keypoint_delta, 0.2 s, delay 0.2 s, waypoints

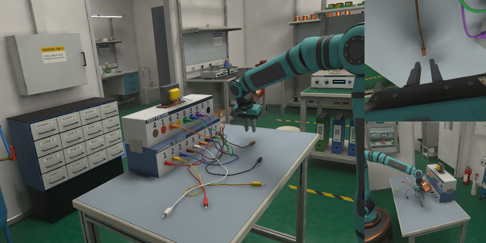R 275 400 1259, 20 94 28, -81 0 58, 24. Camera 481, -2 26 97, 100 9 0

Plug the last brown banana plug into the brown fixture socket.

R502512501500499498501500498
